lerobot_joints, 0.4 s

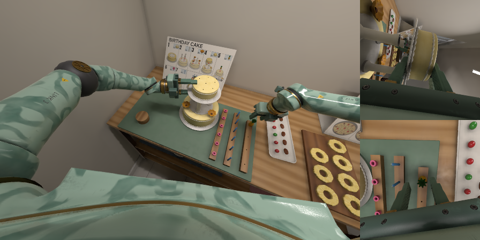R joints 88 58 -111 100 -128 63 -146, 492 -332 113, 26 1 -96, -1 -100 -1, 42. L joints 84 18 -130 57 -112 -74 151, 547 -3 223, 5 -100 3, -1 3 100, 49. Torso joints 410. Base. Camera 113 8 613, 53 7 -84, 12 -99 0
{"right_j1.pos": 88.2, "right_j2.pos": 58.2, "right_j3.pos": -111.4, "right_j4.pos": 99.8, "right_j5.pos": -127.8, "right_j6.pos": 63.1, "right_j7.pos": -145.9, "right_grip.pos": 38, "left_j1.pos": 83.9, "left_j2.pos": 17.7, "left_j3.pos": -129.9, "left_j4.pos": 57.4, "left_j5.pos": -112.2, "left_j6.pos": -73.9, "left_j7.pos": 151.1, "left_grip.pos": 45, "t1.pos": 410.2, "forward.pos": 0.0, "left.pos": 0.0, "turn_left.pos": 0.0}

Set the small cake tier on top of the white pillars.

{"right_j1.pos": 88.2, "right_j2.pos": 58.3, "right_j3.pos": -111.4, "right_j4.pos": 99.8, "right_j5.pos": -127.9, "right_j6.pos": 63.1, "right_j7.pos": -145.9, "right_grip.pos": 38, "left_j1.pos": 81.6, "left_j2.pos": 16.2, "left_j3.pos": -129.8, "left_j4.pos": 52.8, "left_j5.pos": -112.5, "left_j6.pos": -77.2, "left_j7.pos": 154.1, "left_grip.pos": 43, "t1.pos": 410.3, "forward.pos": 0.1, "left.pos": 0.1, "turn_left.pos": 0.0}
